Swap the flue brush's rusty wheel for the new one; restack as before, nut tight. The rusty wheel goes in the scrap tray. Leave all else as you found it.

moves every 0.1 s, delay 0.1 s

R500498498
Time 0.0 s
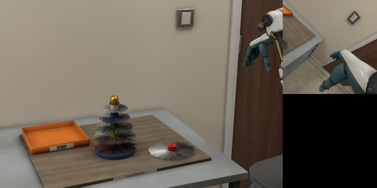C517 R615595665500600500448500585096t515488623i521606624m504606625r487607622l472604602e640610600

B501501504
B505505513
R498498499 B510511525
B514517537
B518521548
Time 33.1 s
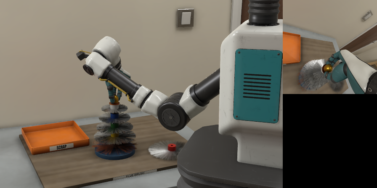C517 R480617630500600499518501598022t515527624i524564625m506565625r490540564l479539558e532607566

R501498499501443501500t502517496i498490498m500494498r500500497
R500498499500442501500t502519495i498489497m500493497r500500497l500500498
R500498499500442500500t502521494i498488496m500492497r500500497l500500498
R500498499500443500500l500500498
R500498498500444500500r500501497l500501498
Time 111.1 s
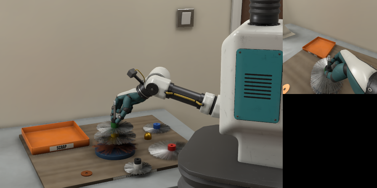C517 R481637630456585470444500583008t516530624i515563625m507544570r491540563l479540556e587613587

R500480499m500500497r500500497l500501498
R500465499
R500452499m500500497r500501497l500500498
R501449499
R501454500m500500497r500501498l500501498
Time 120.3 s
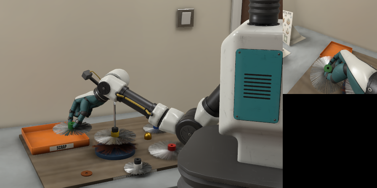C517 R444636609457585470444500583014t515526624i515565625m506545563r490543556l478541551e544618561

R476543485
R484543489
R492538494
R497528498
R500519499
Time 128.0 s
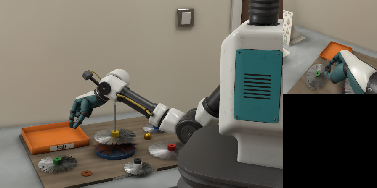C517 R444636609456585470444500583010t515528624i516561626m507545563r489543555l478542551e544618561

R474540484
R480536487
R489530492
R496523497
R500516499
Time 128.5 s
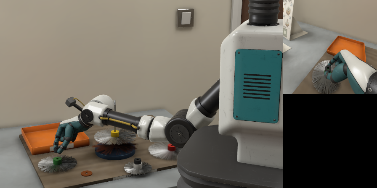C517 R432655602457585470444500583010t515528624i516561626m507545563r489543555l478542551e536616554

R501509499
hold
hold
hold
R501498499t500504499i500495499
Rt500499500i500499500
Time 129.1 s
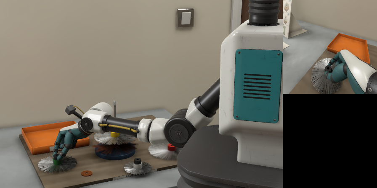C517 R432660602456585470444500583010t515528624i516560626m507545563r489543555l478542551e536615554

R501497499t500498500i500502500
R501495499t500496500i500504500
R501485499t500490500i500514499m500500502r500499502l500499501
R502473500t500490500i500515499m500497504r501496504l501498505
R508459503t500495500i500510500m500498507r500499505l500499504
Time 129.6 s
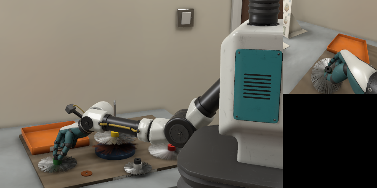C517 R432659602456585470444500583019t515522624i516567626m507545563r490543556l478541551e536616554

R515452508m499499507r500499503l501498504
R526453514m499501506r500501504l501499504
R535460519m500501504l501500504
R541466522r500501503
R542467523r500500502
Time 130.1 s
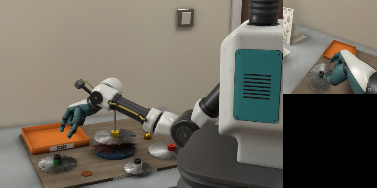C517 R442638608456585471445500583028t515517624i516577626m506543573r490541563l479539558e543618559

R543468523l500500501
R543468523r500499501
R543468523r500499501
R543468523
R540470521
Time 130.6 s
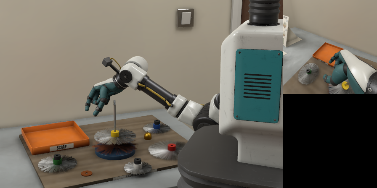C517 R463623620456585471444500583028t515517624i516577626m507543574r490541565l479539560e562617577

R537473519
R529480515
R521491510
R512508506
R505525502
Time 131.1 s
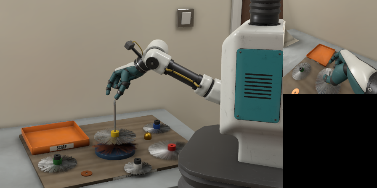C517 R480613629456585471444500583028t515517624i516577626m507543574r490540566l479539560e585605596

R501542500
R500551499
R500551499
R500544499
R500533499
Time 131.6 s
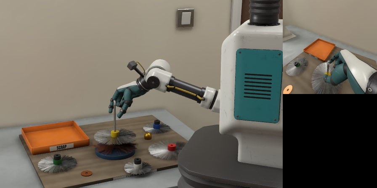C517 R481633630456585470444500583028t515517624i516577626m507543574r490540566l479539560e587612589

R500522499
R500510498
hold
hold
hold
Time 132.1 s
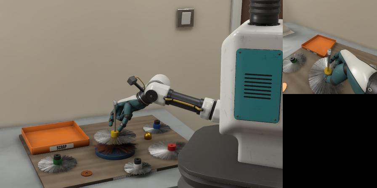C517 R481643630456585470444500583028t515517624i516577626m507543574r490540566l479539560e586616584

R500505499t500505500i500494499
R500512499
R500514499
R500510499t500504500i500497500
R501505499
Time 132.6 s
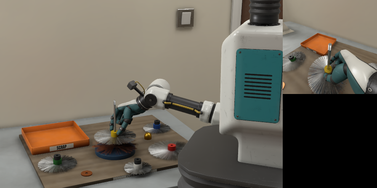C517 R481648630456585470444500583021t515522624i516571625m507543574r490540566l479539560e586617583

R501501499t500503500i500497500
Rt500503500
Rt499504500i499497500
hold
Rt499500500i500501500
Rt500504499i501497499l500500499
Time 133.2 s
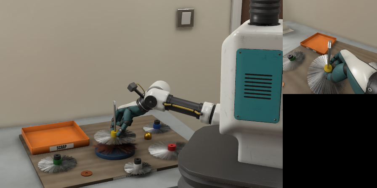C517 R481649630456585470444500583015t515526624i515568625m507543574r490540566l479539560e586617582

Rt500508498i501493498m500500497r500500497l500500497
Rt501509498i501491498l501500497
Rt500507498i500494499m500500497r500500497
Rt500503499i500498500m500500497r500500497l501501498
Rm500500497l500500498
Rr500501498l500501498
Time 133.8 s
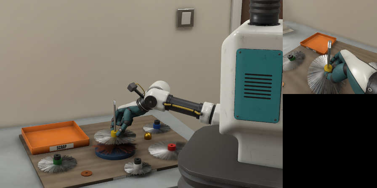C517 R481649630456585470444500583013t515527624i515567625m507544570r490540562l479540556e586617582

Rt500503500
hold
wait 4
R500487499
R500473499
R500456499
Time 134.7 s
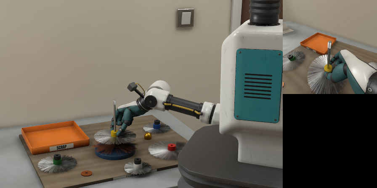C517 R481648630456585470444500583014t515527624i515568625m507543568r490541560l479541554e586617583

R500446499
R500440499t500505499i501495499
R500440499t500506499i501494499m500501499r500501499
R500445499t501507499i501493499m500501498r500501498l500500499
R500452500t501508498m500500497l500501498
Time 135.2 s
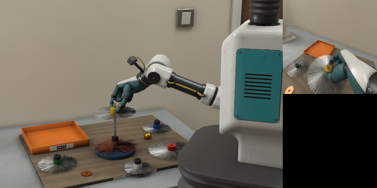C517 R481623630456585471444500583013t515527624i516567625m507544568r490541560l479541554e588608593

R501467507t501509498i501492498m500500497r499501498
R501482516500502500500t501510498r499501498l500501498
R502496531500504500500t500510497i501490497m500501498
R503506543500505500500
R503513550500506501500
